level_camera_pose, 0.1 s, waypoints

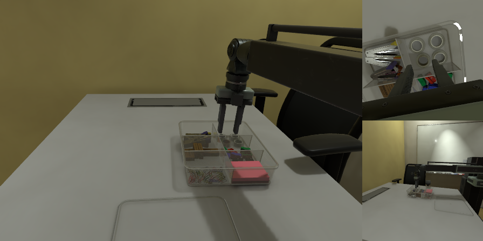R 167 337 699, -5 100 0, 100 5 6, 43. Camera 404, 1 40 91, 100 -3 0
R542584425495600500600505506043

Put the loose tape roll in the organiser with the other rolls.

R542570425495600500600505506043
